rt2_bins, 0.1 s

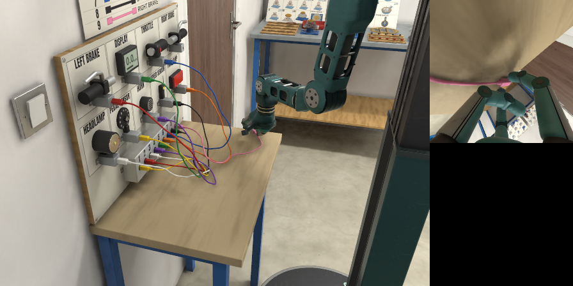R 343 -297 831, 33 -56 -76, 39 -66 64, 35, tips 0 30 106, 20 12 152, -20 12 152. Base. Camera 121 970 1511, 25 -83 -50, -96 -29 0

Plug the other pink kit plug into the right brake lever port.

0 128 128 128 128 128 128 200 128 128 128 124 126 128 132 126 128 128 128 128
